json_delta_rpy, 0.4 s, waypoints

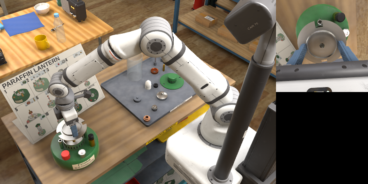R 427 462 170, 0 -1 -100, -99 17 0, 78. Base. Camera -321 721 1074, 56 -45 -69, -63 -78 0

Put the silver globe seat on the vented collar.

{"arm": {"position": {"x": -1.1, "y": 4.3, "z": -10.9}, "rotation": {"roll": 0.2, "pitch": 0.1, "yaw": 0.0}, "grip": 0.66}, "base": {"forward": 0.1, "left": 0.0, "turn_left": 0.0}}
